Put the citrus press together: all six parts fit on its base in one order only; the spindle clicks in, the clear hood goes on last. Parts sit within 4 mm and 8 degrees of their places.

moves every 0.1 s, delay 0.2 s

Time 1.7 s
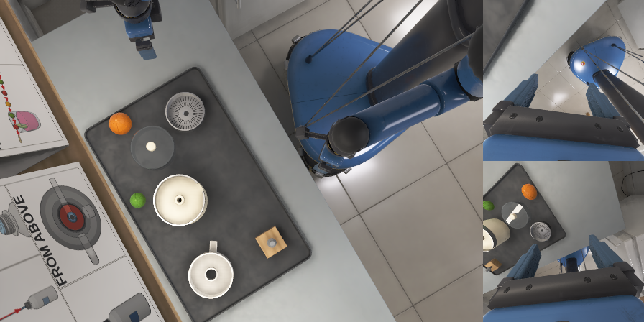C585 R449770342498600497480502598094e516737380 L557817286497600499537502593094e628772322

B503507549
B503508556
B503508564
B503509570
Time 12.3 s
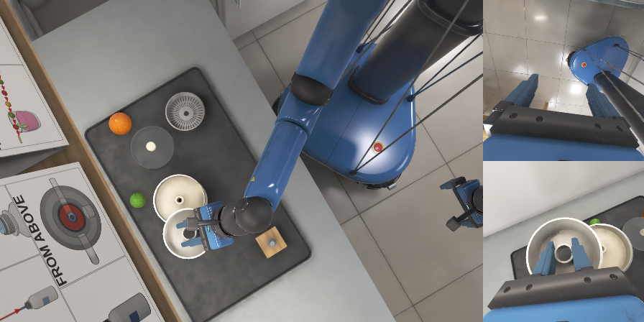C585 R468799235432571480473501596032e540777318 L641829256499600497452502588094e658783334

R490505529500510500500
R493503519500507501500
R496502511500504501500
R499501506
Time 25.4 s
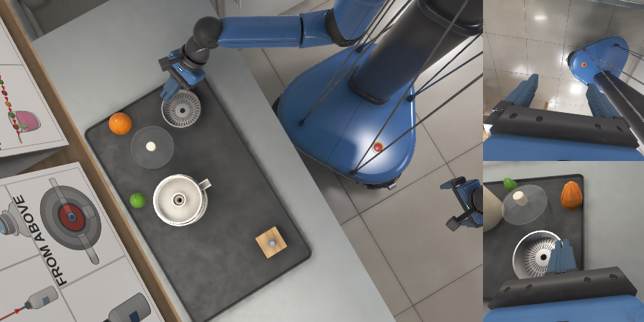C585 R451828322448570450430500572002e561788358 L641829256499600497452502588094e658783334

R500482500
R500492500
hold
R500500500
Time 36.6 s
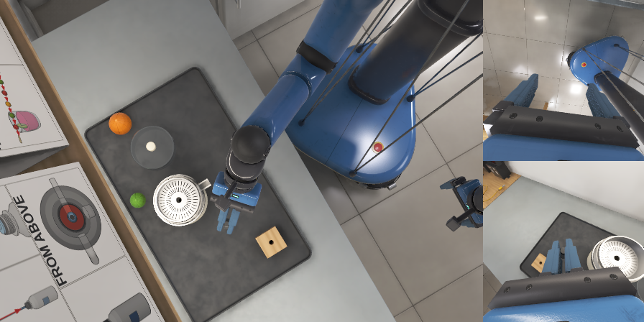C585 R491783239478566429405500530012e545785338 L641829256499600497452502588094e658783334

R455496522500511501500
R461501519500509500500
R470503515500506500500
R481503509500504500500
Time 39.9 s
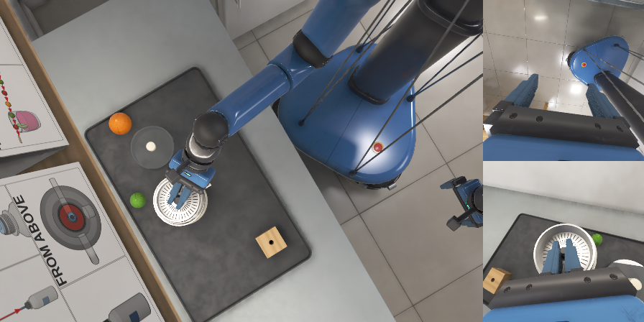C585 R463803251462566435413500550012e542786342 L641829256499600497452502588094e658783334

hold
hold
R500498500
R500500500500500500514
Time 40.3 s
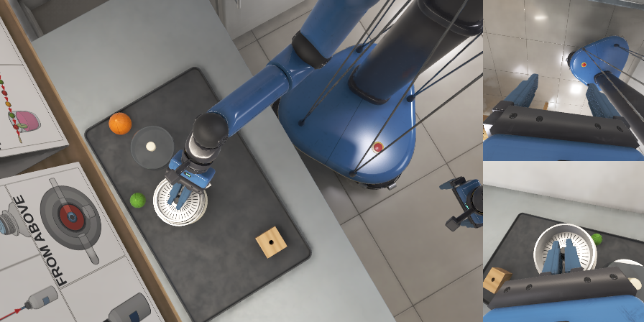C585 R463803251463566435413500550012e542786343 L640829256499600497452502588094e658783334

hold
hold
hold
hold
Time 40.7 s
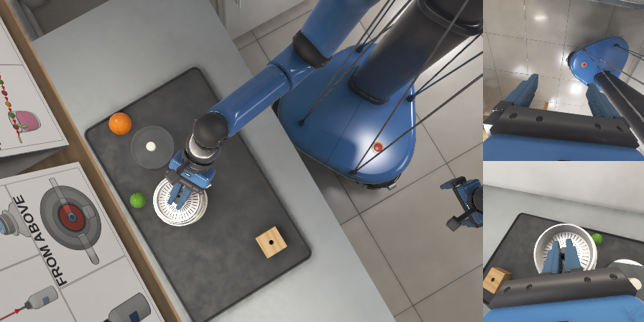C585 R463803251462566435413500550018e542786342 L641829256499600497452502588094e658783334

hold
hold
R503488505
R505475508500500500528
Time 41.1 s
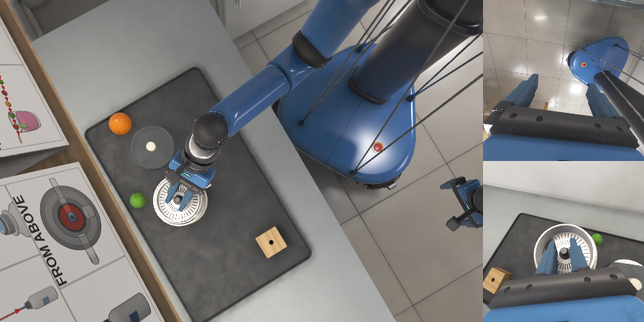C585 R463803251463566435413500550026e542786342 L641829256499600497452502588094e658783334

R505463508500499500500
R503456506501498500500
R498452503501497499500
R490453501501496499500
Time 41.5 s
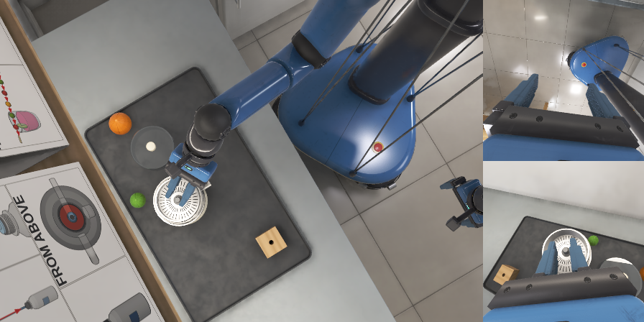C585 R465791254463566435413500549032e541785342 L641829256499600497452502588094e658783334

R477459500502495499500
R466468500502495499500
R457484502502495499500
R453499503502495499500
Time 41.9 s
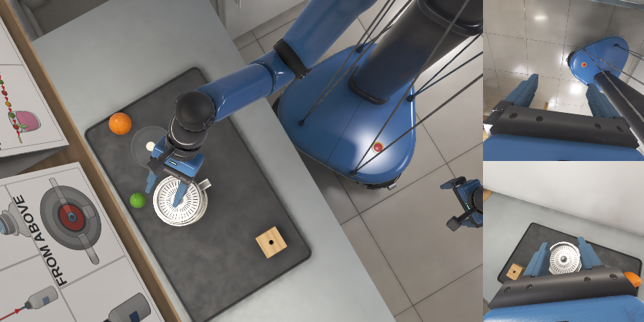C585 R458772255468568434410500544054e530781335 L641829256499600497452502588094e658783334

R457515503501495500500
R465529502501495500500
R478541501501496500500
R489548501501496500500
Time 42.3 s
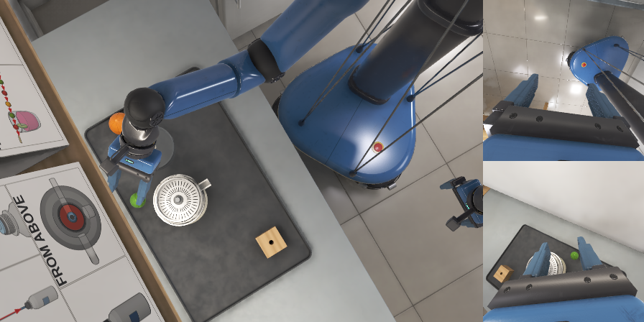C585 R439774255474570433407500536054e515773331 L641829256499600497452502588094e658783334

R496551501502496500500
R500552500502497500500
R502552500501497500500
R502550500501497500500
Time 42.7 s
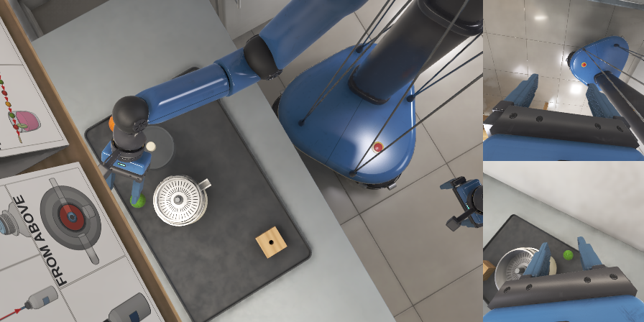C585 R434795255479572434405500530054e513773332 L641829256499600497452502588094e658783334

R501544501501497500500
R501535501
R501523501501499500500
R501514500
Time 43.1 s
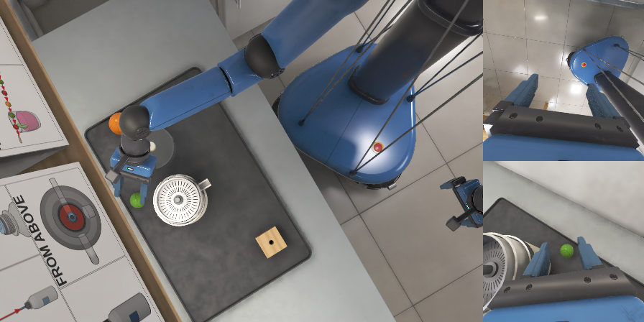C585 R434816255482573434403500525054e515774333 L641829256499600497452502588094e658783334

R501507500500499500500
R500503500
hold
R500500500
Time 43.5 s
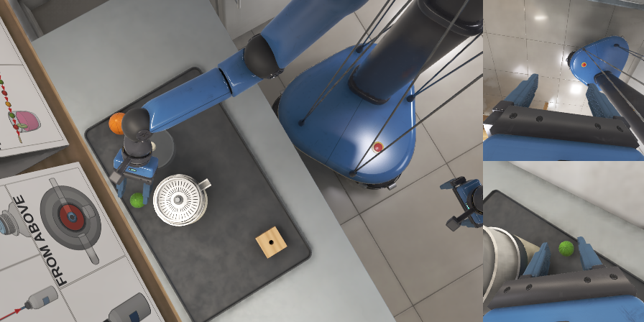C585 R435821255483573434403500524054e514773333 L641829256499600497452502588094e658783334

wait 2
R499511497
R498522494
R498523492
R498520493
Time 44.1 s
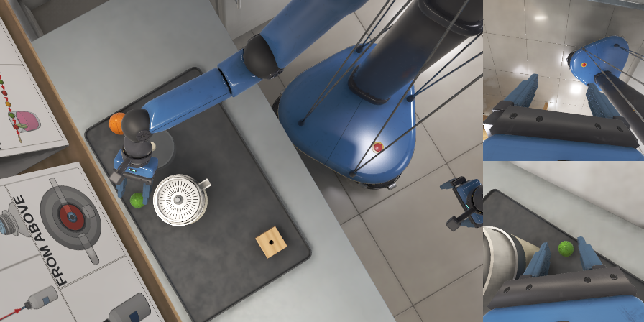C585 R435824255483573434403500524054e514773333 L641829256499600497452502588094e658783334

R498516495
R499512496
R500506498
hold
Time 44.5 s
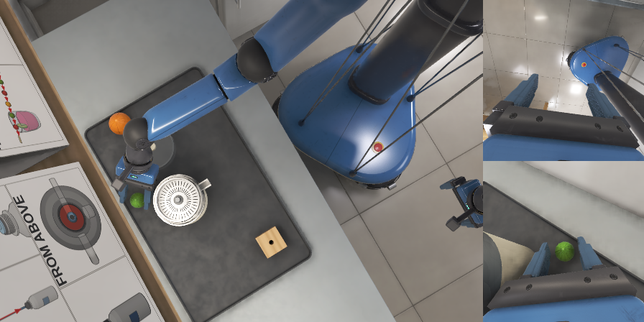C585 R434833252484573434403500524054e510770330 L641829256499600497452502588094e658783334

hold
R500500500500500499474
hold
R500500500500500500500
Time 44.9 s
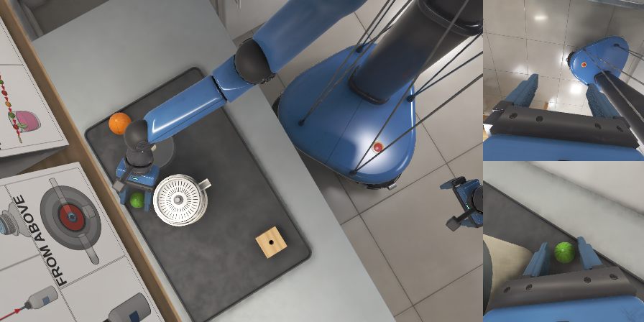C585 R434834251483573434403500524054e509769329 L641829256499600497452502588094e658783334

hold
hold
hold
R500493501
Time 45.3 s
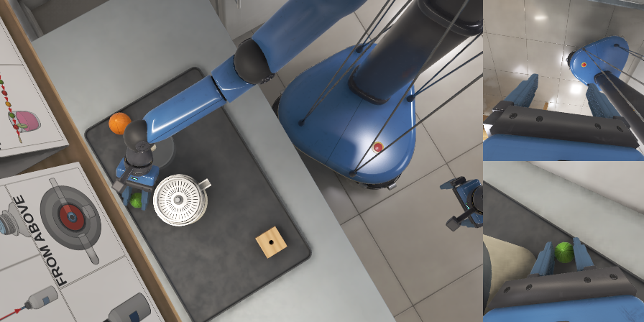C585 R434835251484573434403500524038e509769329 L641829256499600497452502588094e658783334

R500481501
R500475500
R500475500
R500482500
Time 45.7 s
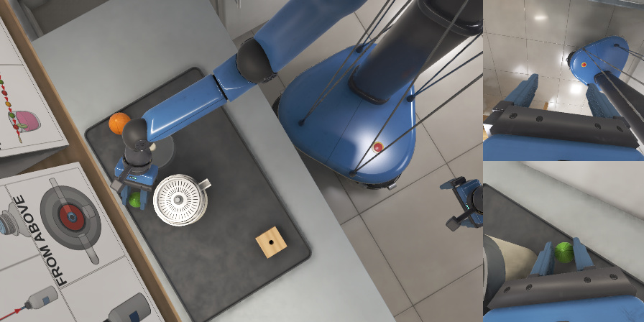C585 R433829251484573434403500524038e510770330 L641829256499600497452502588094e658783334

R500492500
hold
hold
hold
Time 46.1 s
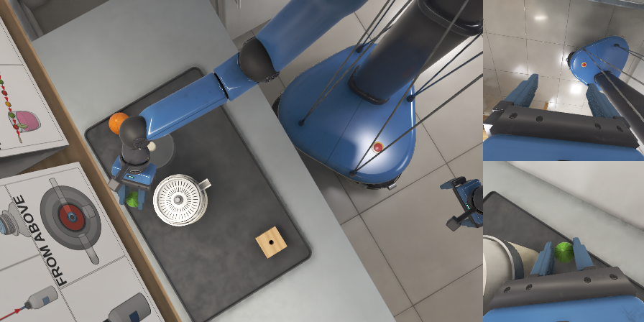C585 R434823251484573434403500524038e511771330 L641829256499600497452502588094e658783334

R502485500500502500500
R504469500500504500500
R506458500500505500500
R509451500500506500500
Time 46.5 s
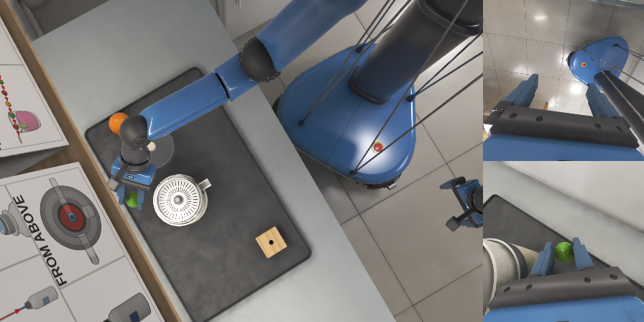C585 R434819251482573434403500526038e512771331 L641829256499600497452502588094e658783334

R514448499500507500500
R520452499501508500500
R533468499501509500500
R544485498500509499500
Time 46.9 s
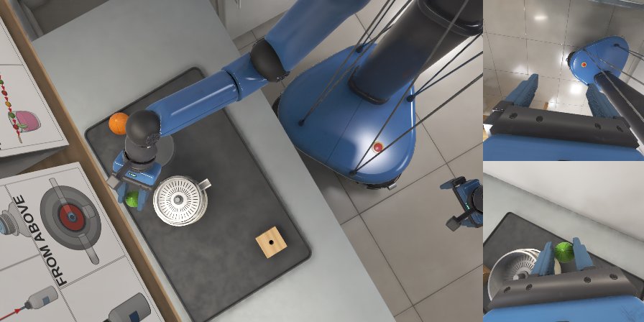C585 R439798251475573436407500536038e517774331 L641829256499600497452502588094e658783334

R545497498500508499500
R539503499500506500500
R527504499500503500500
R515503499500502500500
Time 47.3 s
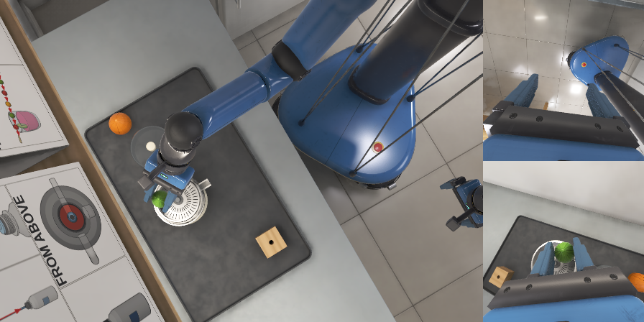C585 R457792251468574441412500548038e529780334 L641829256499600497452502588094e658783334

R507502499
R504502500
hold
hold
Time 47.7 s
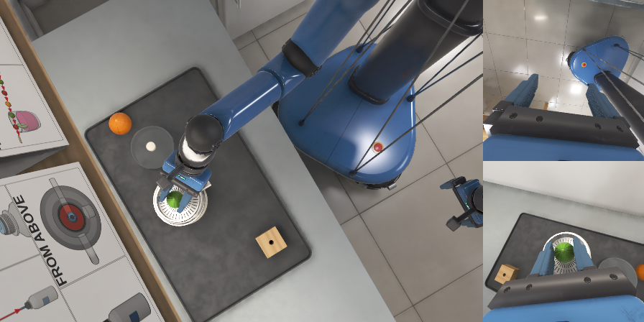C585 R463793251466573441414500550038e535783336 L641829256499600497452502588094e658783334

hold
R500505500499500499500
R500511500
R500512501
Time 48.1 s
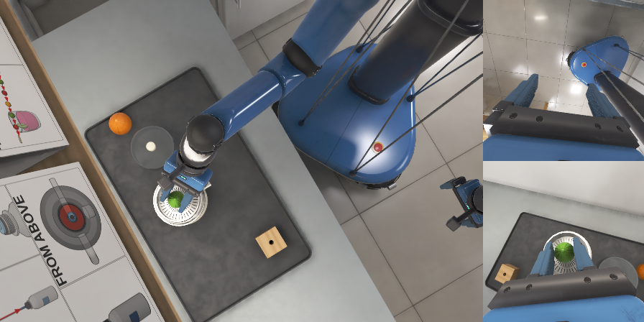C585 R463793251466573441413500550038e536783336 L641829256499600497452502588094e658783334

R500510501499500500500
R500510500
R500510500500500500509
R500508500
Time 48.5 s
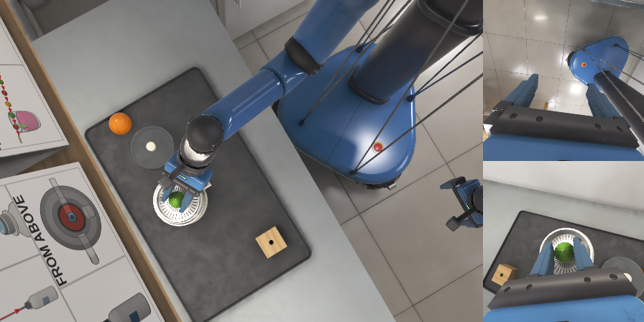C585 R463799251467573440413502550038e537784338 L641829256499600497452502588094e658783334

R500506500
R500503500
hold
hold
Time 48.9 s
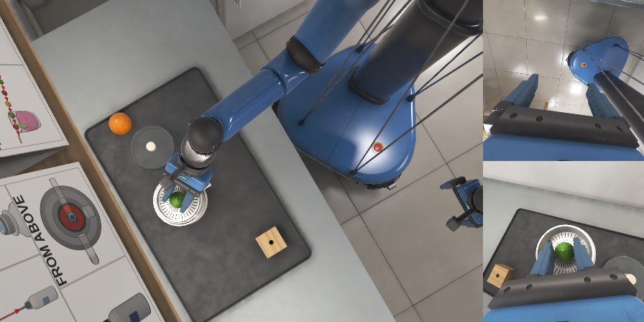C585 R463802251467573440413501550038e538784339 L641829256499600497452502588094e658783334

hold
hold
R500500500500500500510
R500500500500500500509
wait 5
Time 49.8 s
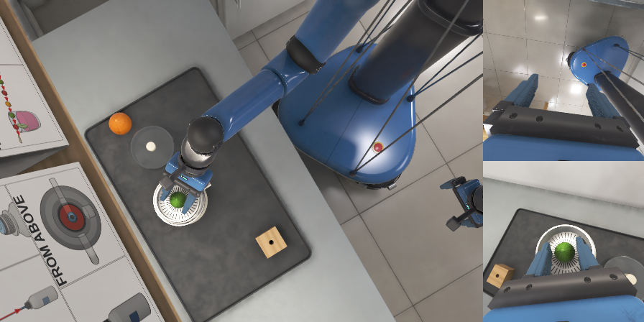C585 R463802251467573440413501550048e538784339 L641829256499600497452502588094e658783334

hold
R502487504
R503475509500500500525
R496474519
R487479528500499500500
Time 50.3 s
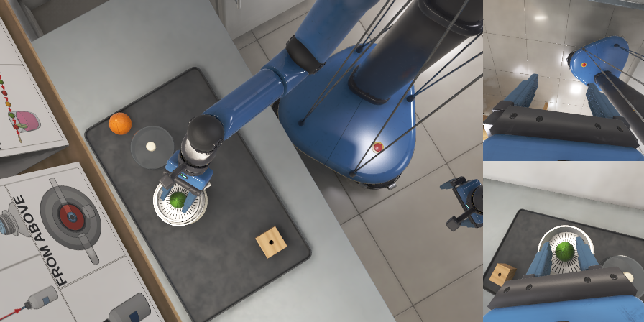C585 R464798253467573440413501550048e538784339 L641829256499600497452502588094e658783334

R477487535499498500500
R470497539499498501500
R468506540499498501500
R470512539499498501500
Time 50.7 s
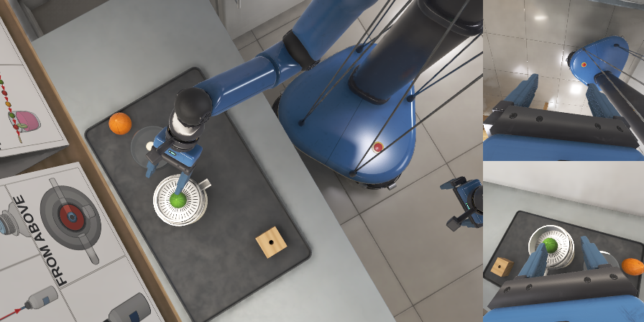C585 R456790265467572439413501548072e535784341 L641829256499600497452502588094e658783334

R471518538499498501500
R472523536
R473526535500499501500
R474528534500499501500
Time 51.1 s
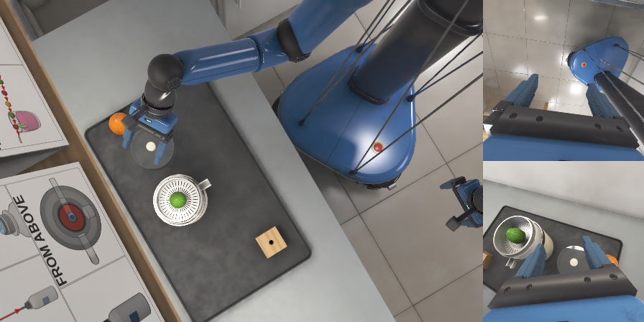C585 R442797282469571437411501546073e531784346 L641829256499600497452502588094e658783334

R474529534499499501500
R474528533499498501500
R477524529
R482520524500499501500
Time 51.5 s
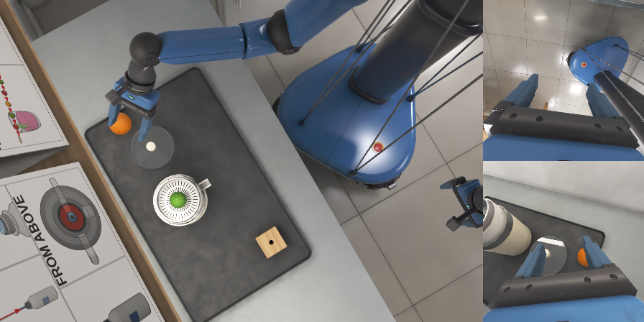C585 R430810297469570435410501543073e526782350 L641829256499600497452502588094e658783334

R488514517
R493508510
R496503505
R498502503
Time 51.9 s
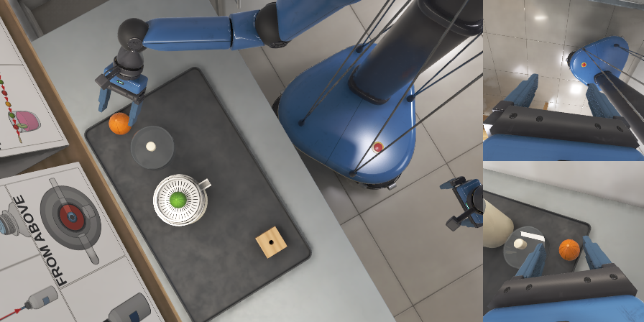C585 R423818306470569434409500542073e520780353 L641829256499600497452502588094e658783334

R499501501
hold
hold
hold
R499509497
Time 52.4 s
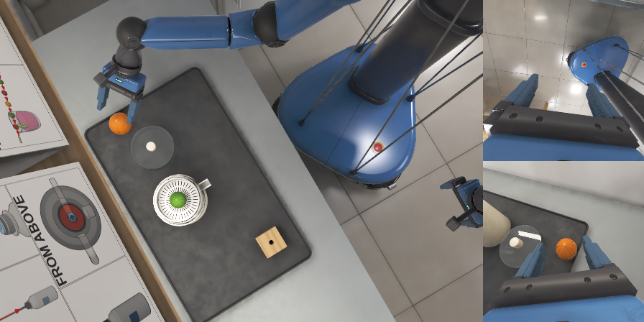C585 R422818307470569434409500542073e519780354 L641829256499600497452502588094e658783334

R498518494
R497520493
R496520493
R496519494
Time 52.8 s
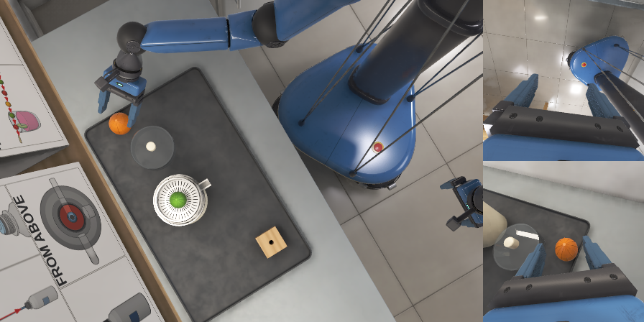C585 R421824305470569434409500542073e518779353 L641829256499600497452502588094e658783334

R497516495
R499512496
R500509497
R499504499
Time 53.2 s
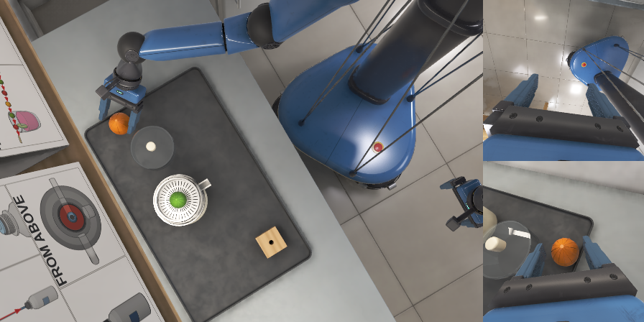C585 R420832303470569434409500542073e516778352 L641829256499600497452502588094e658783334

hold
hold
R500500500500500500474
hold
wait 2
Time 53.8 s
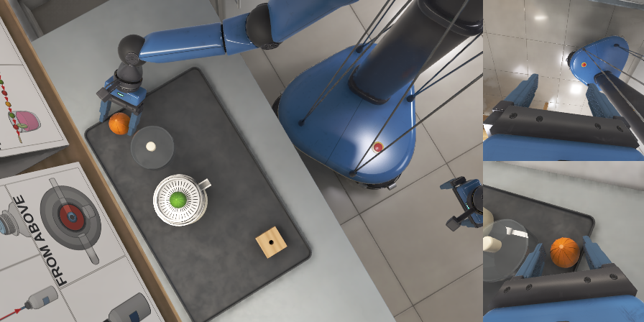C585 R419833302470569435409500542073e515777352 L641829256499600497452502588094e658783334

hold
hold
R500497500
R500487500
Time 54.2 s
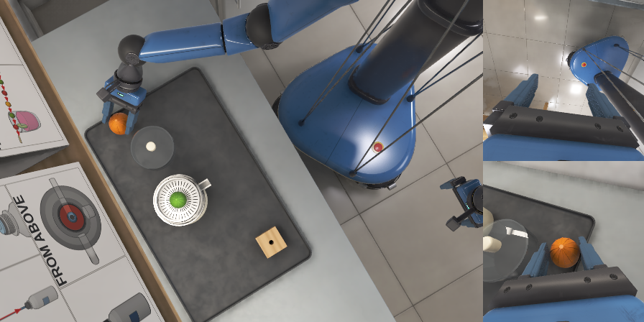C585 R419833302470569435409500542057e515777352 L641829256499600497452502588094e658783334

R501477500
R501474500
R501478500
R500487500
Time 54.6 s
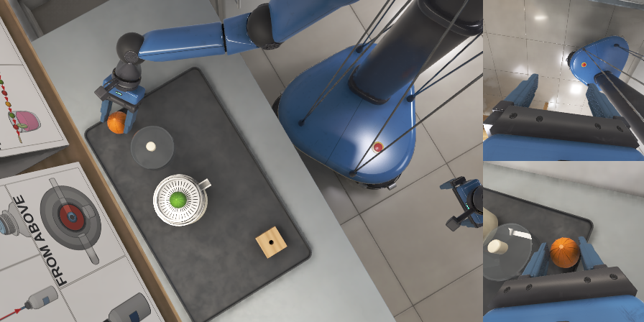C585 R419828302469569435409500542057e516778352 L641829256499600497452502588094e658783334

hold
R499500500499500500500
hold
hold
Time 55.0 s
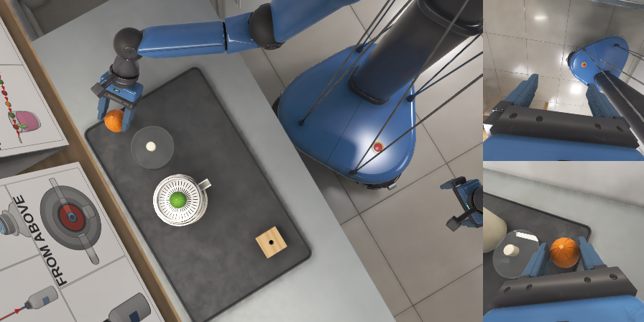C585 R420822302470569435409500542057e516778352 L641829256499600497452502588094e658783334

R507489492
R515479483500501500500
R521471475
R525466470500501500500
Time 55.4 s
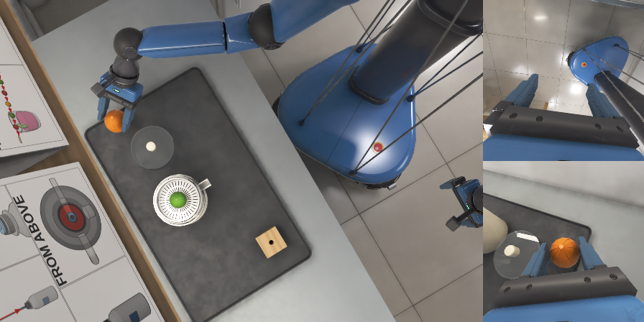C585 R420820301470569434409500542057e517779352 L641829256499600497452502588094e658783334

R526464468500502500500
R526464468500502500500
R526464468
R526465468500501500500
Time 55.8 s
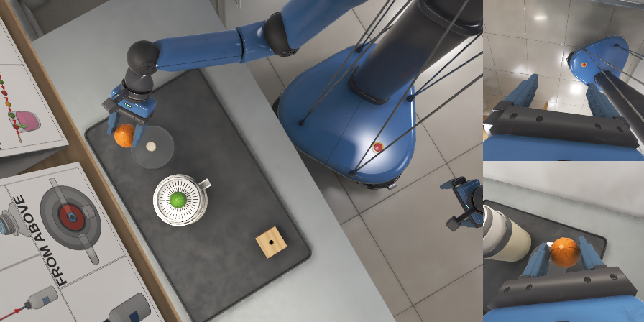C585 R431806289468569435411500545057e525782348 L641829256499600497452502588094e658783334

R528469466
R530473463500501500500
R532483461500502500500
R533493460500502499500
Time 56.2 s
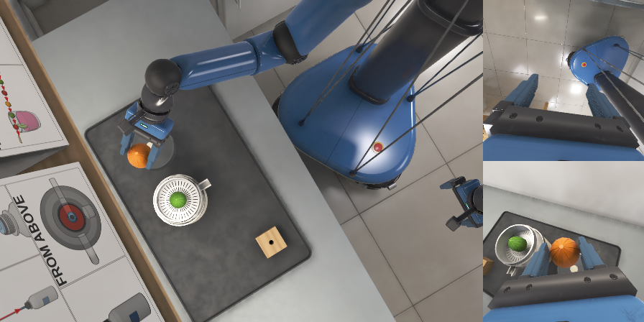C585 R443791275466569436412500547057e529783344 L641829256499600497452502588094e658783334

R530500464
R524503470499501500500
R517503480
R510502489
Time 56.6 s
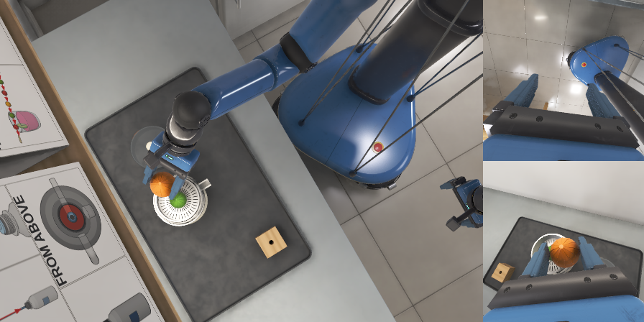C585 R458787258465570438413500549057e534783339 L641829256499600497452502588094e658783334

R505501494500500500500
R503501497
hold
hold
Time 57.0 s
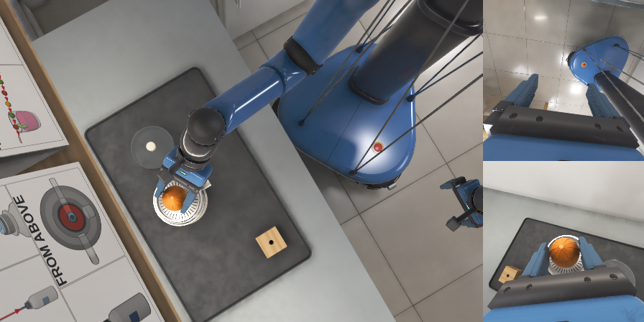C585 R463788252464569437413500550057e536783337 L641829256499600497452502588094e658783334

R500509500
R500519500
R500520500
R500515501
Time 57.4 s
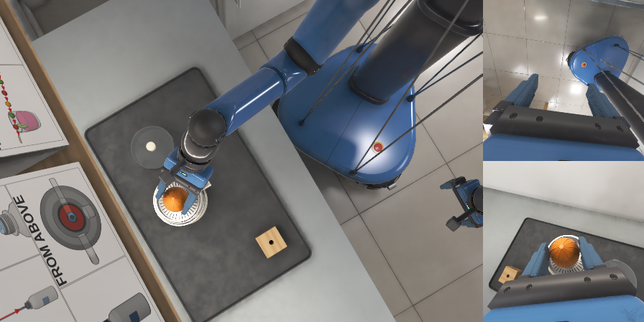C585 R463790251464569438413500550057e537784338 L641829256499600497452502588094e658783334

R500512501
R500511500499500500509
R500509500
R500507501
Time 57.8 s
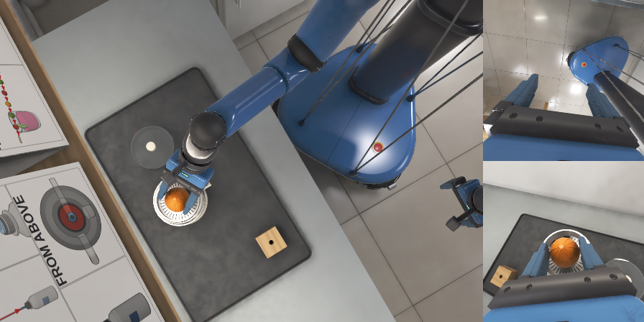C585 R463797252464569437413500550057e539785340 L641829256499600497452502588094e658783334

R500504501
R500501500
hold
hold
